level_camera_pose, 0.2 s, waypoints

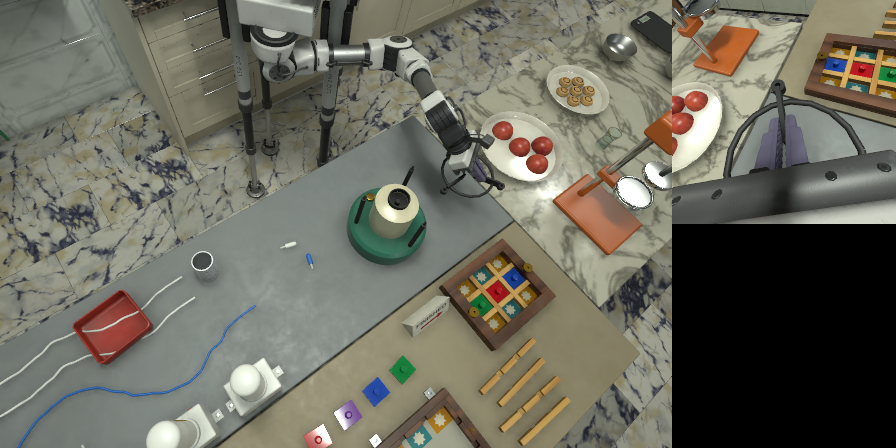R 487 901 594, 69 66 -28, -38 0 -93, 6. Base. Camera 1104, 9 90 43, 100 -10 0
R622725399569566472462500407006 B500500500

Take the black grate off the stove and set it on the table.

R628736402571566476469500405000
